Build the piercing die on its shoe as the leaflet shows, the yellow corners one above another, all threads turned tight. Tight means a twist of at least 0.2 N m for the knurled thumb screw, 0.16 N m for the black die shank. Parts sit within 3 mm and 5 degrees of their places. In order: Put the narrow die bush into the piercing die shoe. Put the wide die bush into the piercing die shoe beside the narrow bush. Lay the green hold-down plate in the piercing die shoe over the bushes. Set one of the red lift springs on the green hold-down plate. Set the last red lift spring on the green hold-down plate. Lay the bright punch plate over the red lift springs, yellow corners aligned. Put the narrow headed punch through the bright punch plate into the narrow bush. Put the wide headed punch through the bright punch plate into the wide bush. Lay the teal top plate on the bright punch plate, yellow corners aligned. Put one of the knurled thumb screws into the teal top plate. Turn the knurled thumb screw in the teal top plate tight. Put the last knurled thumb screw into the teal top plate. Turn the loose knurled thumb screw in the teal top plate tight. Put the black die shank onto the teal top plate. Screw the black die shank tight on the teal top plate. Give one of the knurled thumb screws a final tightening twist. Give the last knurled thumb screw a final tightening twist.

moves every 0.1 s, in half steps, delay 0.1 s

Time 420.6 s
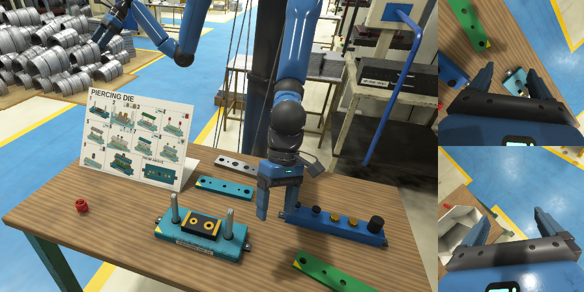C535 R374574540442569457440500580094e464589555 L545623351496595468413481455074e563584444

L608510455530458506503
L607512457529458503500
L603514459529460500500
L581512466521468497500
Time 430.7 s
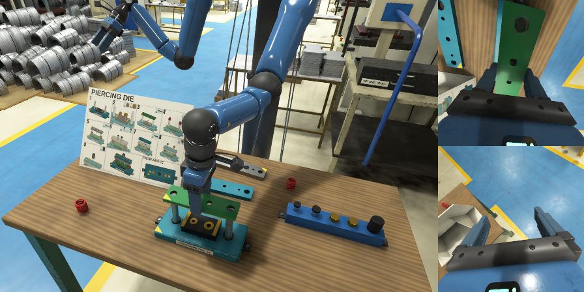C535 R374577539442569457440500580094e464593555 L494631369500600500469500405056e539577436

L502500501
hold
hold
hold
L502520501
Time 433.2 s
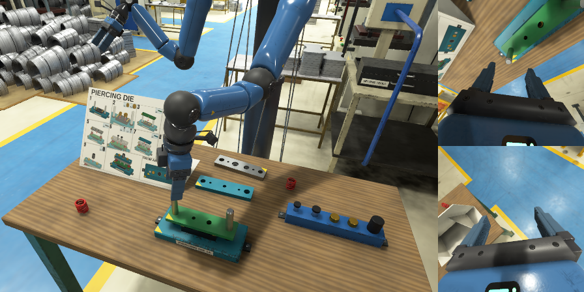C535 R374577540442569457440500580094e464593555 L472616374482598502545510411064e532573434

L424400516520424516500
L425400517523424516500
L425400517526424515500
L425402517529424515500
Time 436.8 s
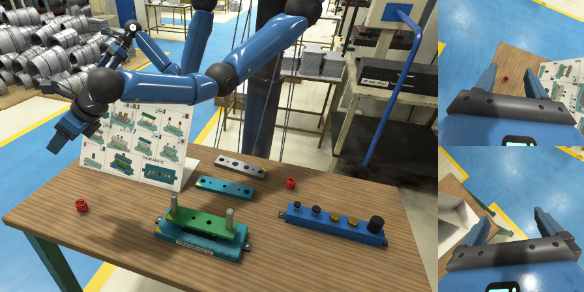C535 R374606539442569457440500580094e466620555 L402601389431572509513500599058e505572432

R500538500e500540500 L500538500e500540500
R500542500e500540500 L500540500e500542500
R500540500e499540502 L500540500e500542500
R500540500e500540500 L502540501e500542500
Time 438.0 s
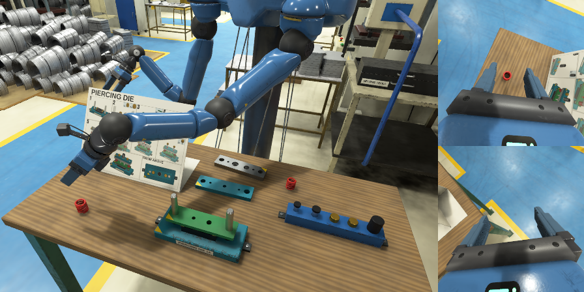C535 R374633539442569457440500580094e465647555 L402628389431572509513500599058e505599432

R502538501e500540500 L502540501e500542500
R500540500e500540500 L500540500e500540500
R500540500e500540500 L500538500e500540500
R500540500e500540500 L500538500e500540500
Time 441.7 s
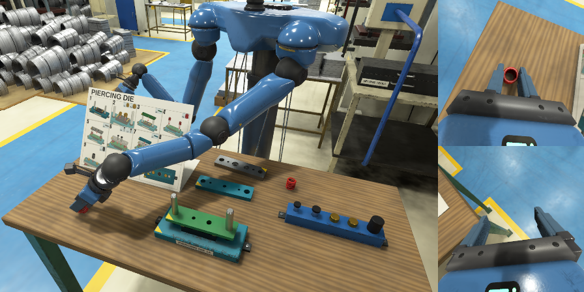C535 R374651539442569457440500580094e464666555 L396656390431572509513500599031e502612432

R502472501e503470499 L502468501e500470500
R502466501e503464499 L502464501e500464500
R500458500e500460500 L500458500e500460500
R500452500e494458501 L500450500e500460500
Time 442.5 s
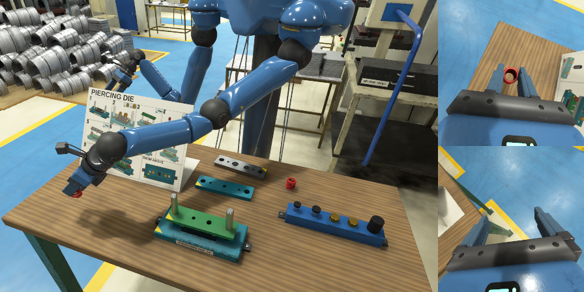C535 R374633539442569457440500580094e463649556 L397637390431572509513500599031e502596432

R500462500e500462500 L500462500e500460500
R500466500e503462499 L500464500e500462500
R500462500e503462499 L500460500e500462500
R500460500e500460500 L502460501e500462500
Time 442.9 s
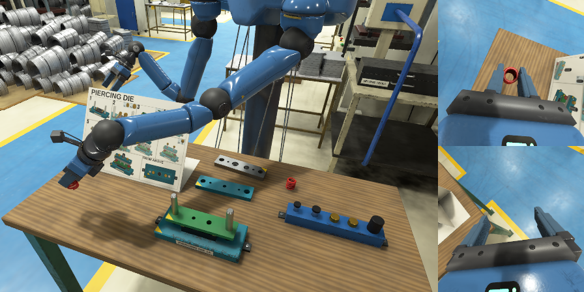C535 R374624539442569457440500580094e463641556 L396628390431572509513500599031e502587432

R502458501e500460500 L502458501e500462500
R502460501e500460500 L502460501e500460500
R500462500e503460499 L500460500e500458500
R500460500e500460500 L500458500e500460500
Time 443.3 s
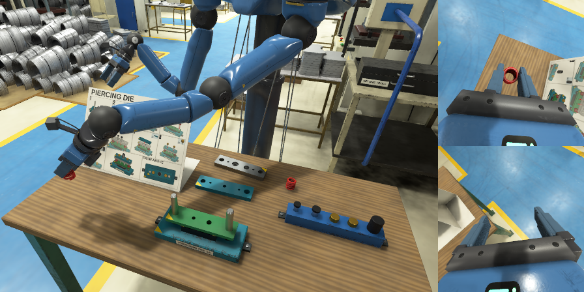C535 R374615539442569457440500580094e463631556 L396620390431572509513500599031e502578432

R500460500e500460500 L500458500e500462500
R500460500e500460500 L500462500e500460500
R502460501e500460500 L502460501e500460500
R502458501e500460500 L502456501e500460500
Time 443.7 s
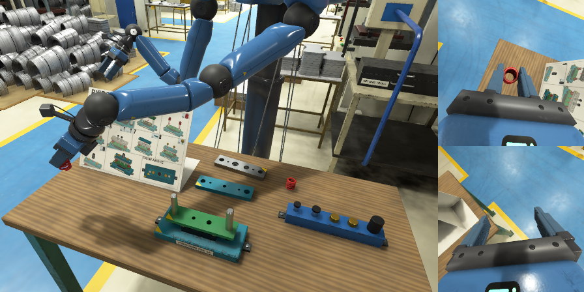C535 R374606539442570457440500580094e463623556 L396610390431572509513500599031e502569432

R502460501e500460500 L500460500e500460500
R500460500e500462500 L500460500e500460500
R500460500e500460500 L500460500e500462500
R500460500e500460500 L503460499e500462500
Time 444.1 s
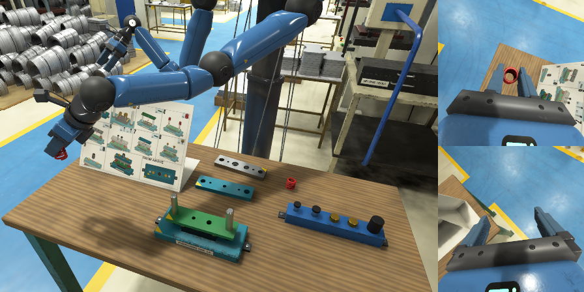C535 R374597539442569457440500580094e463614556 L396602390431572509513500599031e502560432

R500462500e503460499 L502462501e500462500
R502458501e500460500 L500458500e500460500
R502460501e500462500 L500460500e500460500
R500462500e500462500 L500460500e500462500
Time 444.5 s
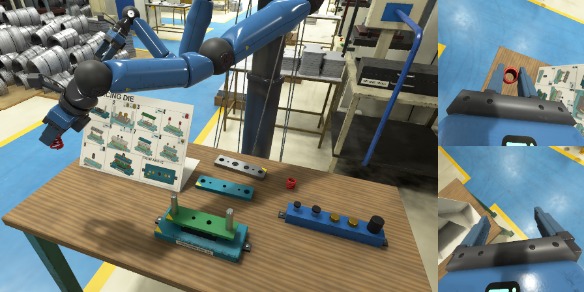C535 R374588540442569457440500580094e463605556 L396593390431572509513500599031e502551432

R500462500e500462500 L502460501e500462500
R500462500e503460499 L502462501e500462500
R502466501e506460499 L500466500e500458500
R503472499e510464500 L500472500e500460500
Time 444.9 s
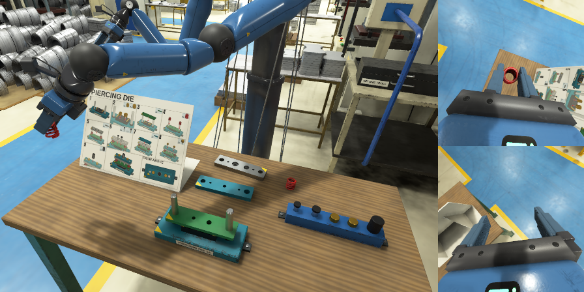C535 R374580539442569457440500580094e463596556 L396585390431572509513500599031e502542432

R500480500e506476499 L500480500e500474500
R500490500e500488500 L502490501e500490500
hold
hold
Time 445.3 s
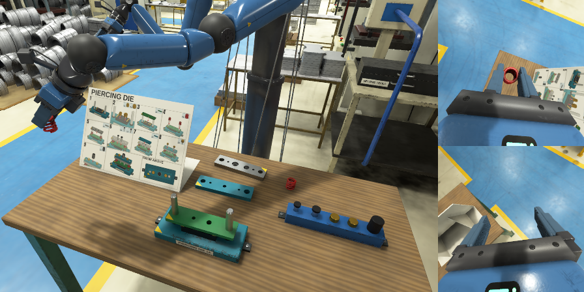C535 R374578539442570457440500580094e464593555 L397582390431572509513500599031e502539432

hold
L500496500
hold
L515504496500498500500
L543520490500494500500
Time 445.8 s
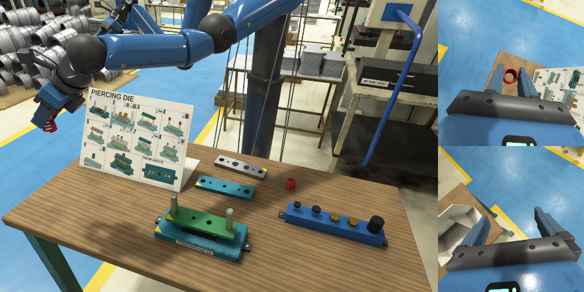C535 R374578539442569457440500580094e464593555 L397582390431572509513500599031e503541432

L573536485501490498500
L596548481501488498500
L608554477500486500500
L612554477500486500500
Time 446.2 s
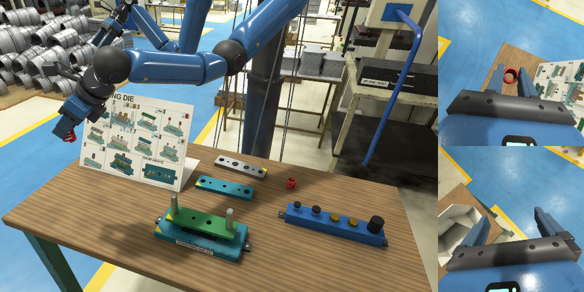C535 R374578539442569457440500580094e464593555 L414591386431572503505500600031e517563436

L611554479500486500500
L610556478500486500500
L608556477500484500500
L608556477500484500500
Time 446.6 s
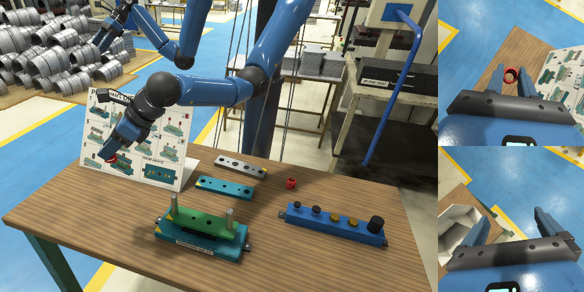C535 R374578539442569457440500580094e464593555 L439603381431572495493500600031e535579442

L610556478500486500500
L611554476500486500500
L597548479500488500500
L573538485500490500500
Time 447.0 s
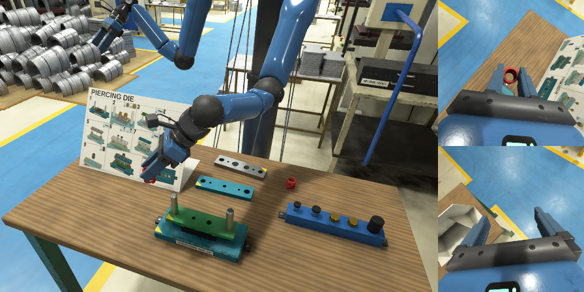C535 R374578539442569457440500580094e464593555 L463616376432572488482500598031e549587449

L547524491500492500500
L519510496
L503502499
L500500500
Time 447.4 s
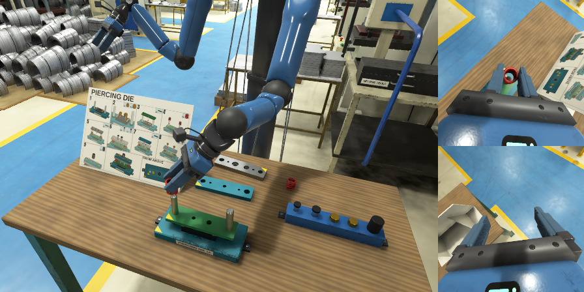C535 R374578539442569457440500580094e464593555 L472620375432572485478500598031e552589452

hold
L500500500
L502504501
L502508501
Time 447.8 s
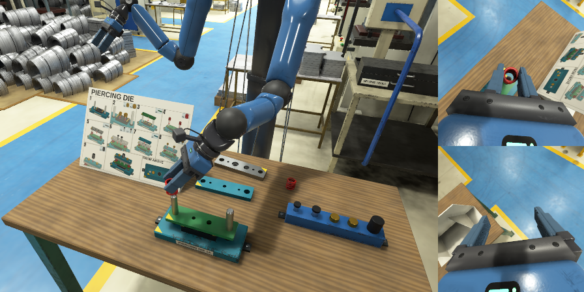C535 R374578539442569457440500580094e464593555 L472620375432572485478500598031e552589452

L502510501
L502510501
L502510501
L500510500
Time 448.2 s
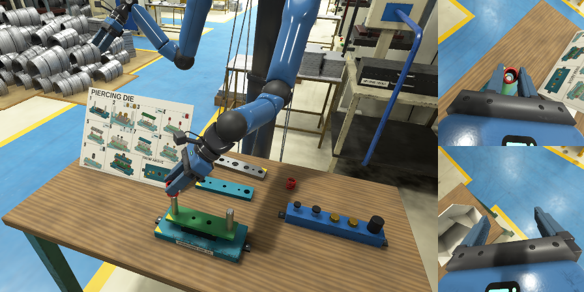C535 R374578539442569457440500580094e464593555 L472623375432572485478500598031e553589452

L500508500
L502506501
L502504501
hold
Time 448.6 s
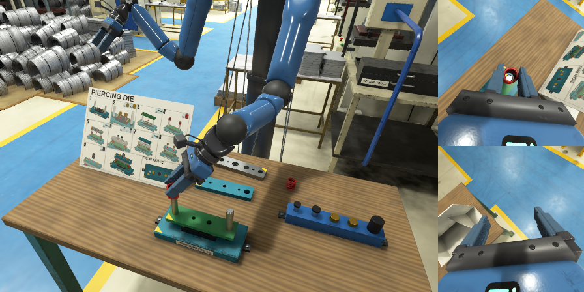C535 R374578539442569457440500580094e464593555 L472625375432572485478500598031e553589452

hold
L500520500
L500544500
L500556500
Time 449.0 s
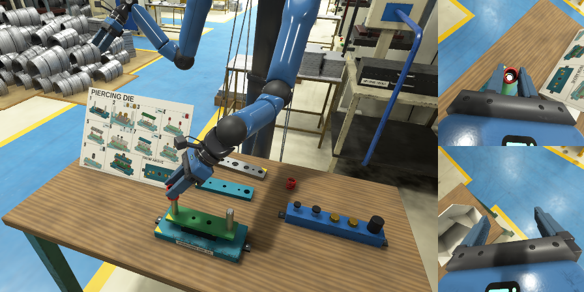C535 R374578539442569457440500580094e464593555 L472628375432572485478500598031e553589452

L500556500
L502544501
L502530501500500500512
L500516500
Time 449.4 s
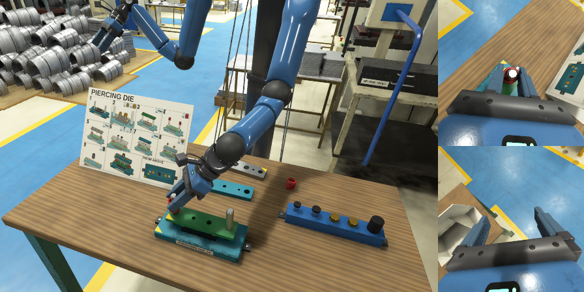C535 R374578539442569457440500580094e464593555 L472639375432572485478500598031e553589452

hold
hold
hold
L502500501
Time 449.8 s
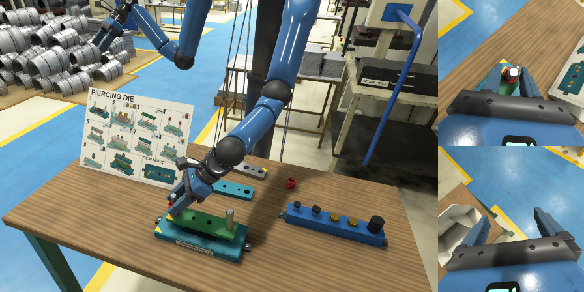C535 R374578539442569457440500580094e464593555 L472641375432572485478500598043e553589452

hold
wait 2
L527484506
L557472512497504498500
R502498501 L570476521477520487500
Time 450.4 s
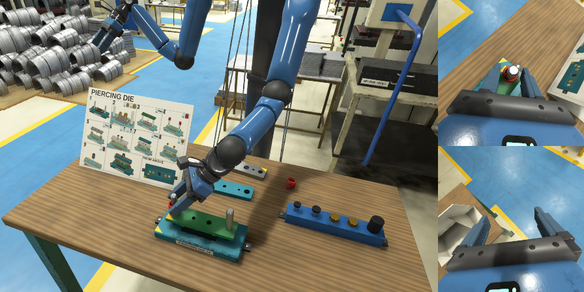C535 R374578539442570457440500580094e464593555 L476639376432572485478500598043e556591455

L570488526458536476500
L561500527450546471500
L552508526448552467503
L548510525450554463500
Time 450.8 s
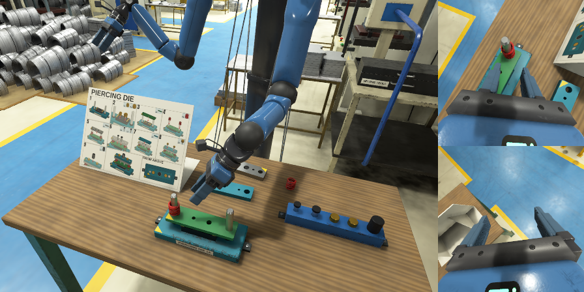C535 R374577540442569457440500580094e464593555 L491637382441578479510532594043e562594466

L548510525453556463500
L549510524455556462500
L551508525457556461500
L551508525461558459500
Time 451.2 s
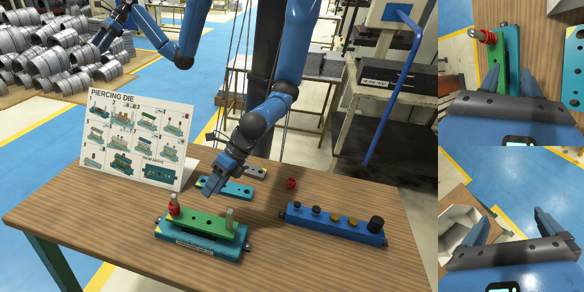C535 R374578539442569457440500580094e464593555 L502639387455585472557552564046e567596475

L551508525463558458500
L550508527464558456500
L550508527468560454503
L549508524471560454500
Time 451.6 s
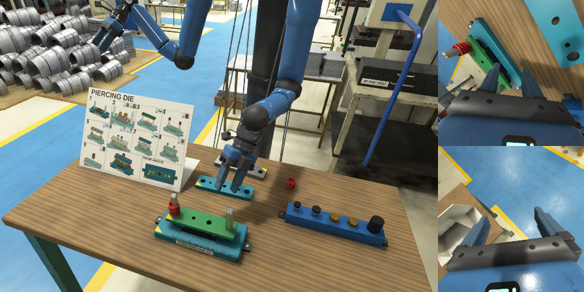C535 R374578539442569457440500580094e464593555 L513641393470588464591537515046e572596484

L549508524472560452500
L551508525476560450500
L551506525479560449504
L551506525482560449500
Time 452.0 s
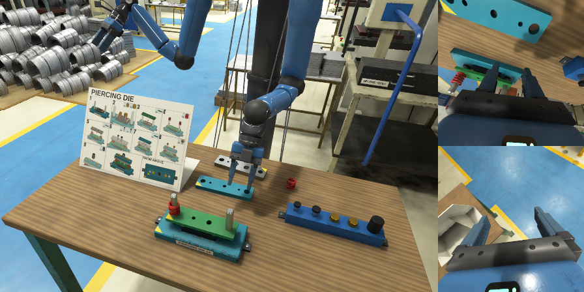C535 R374578539442569457440500580094e464593555 L524642399485589457594499466050e577595492

L550506527484560448500
L550506527486558447500
L551506525490558444500
L551506525493558442500
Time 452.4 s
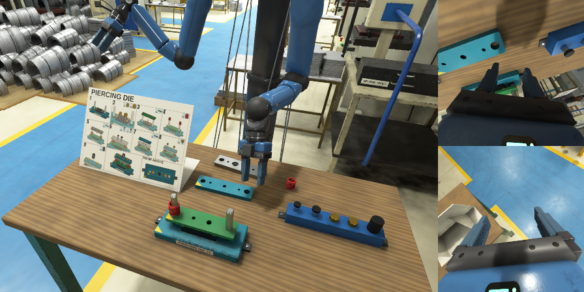C535 R374578539442569457440500580094e464593555 L536644405500587450561460432050e583593499

L550506527495556443503
L548506525498556443500
L551504525500556440504
L551504525501554438500
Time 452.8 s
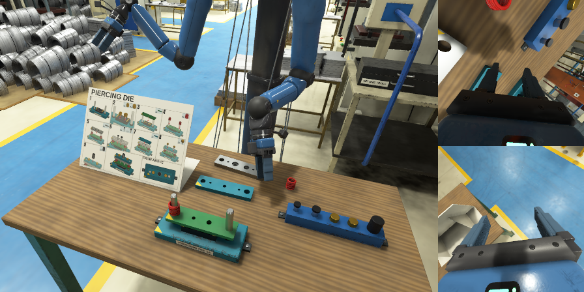C535 R374578539442569457440500580094e464593555 L547645410515582445504443418052e590591505

L550504527504552437500
L550504527508550438500
L551504525511548437500
L548504525511546437500
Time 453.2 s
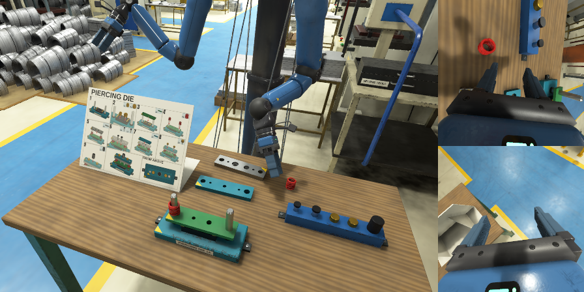C535 R374578539442569457440500580094e464593555 L558646416529574439447460425054e597588508

L546504524512544440503
L538502519512534450500
L527502514510522464500
L514500507505512482500
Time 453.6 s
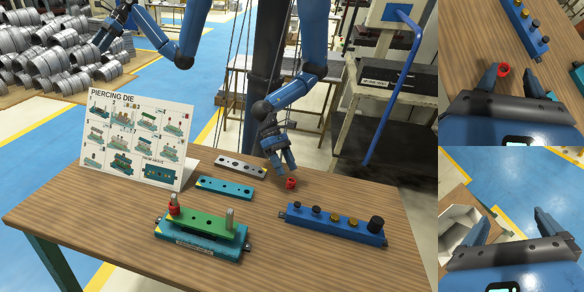C535 R374578539442569457440500580094e464593555 L567647421540565435417495444057e602586509

L503500502
hold
hold
hold
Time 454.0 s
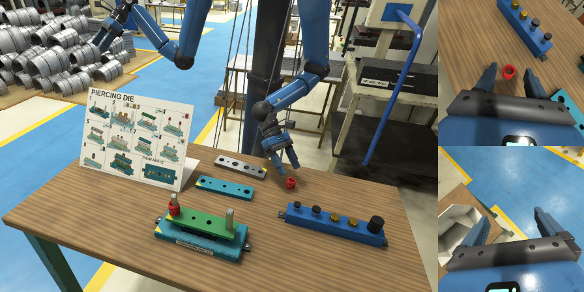C535 R374578539442569457440500580094e464593555 L568647422541564435415500447057e603585509

hold
L511518483500500500493
L520536470501498498487
L515542479
L503538492
